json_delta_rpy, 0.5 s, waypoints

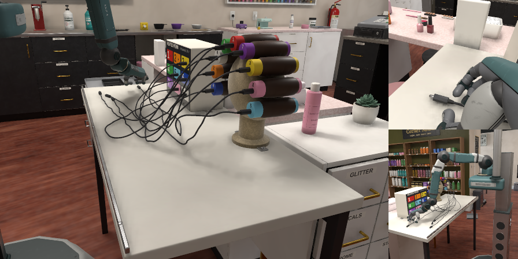R 534 403 24, 3 58 -81, 100 1 4, 13, tips 17 27 106, 17 67 108, 7 43 74. Camera 254 -1036 370, 34 87 -36, 93 -36 2

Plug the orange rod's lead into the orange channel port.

{"arm": {"position": {"x": 20.9, "y": 22.3, "z": -27.3}, "rotation": {"roll": -0.1, "pitch": 0.0, "yaw": 0.7}, "thumb": {"thumb_x": 0.0, "thumb_y": -0.2, "thumb_z": 0.0}, "index": {"index_x": 0.0, "index_y": 0.1, "index_z": 0.0}, "middle": {"middle_x": -0.9, "middle_y": -0.2, "middle_z": 0.5}}}
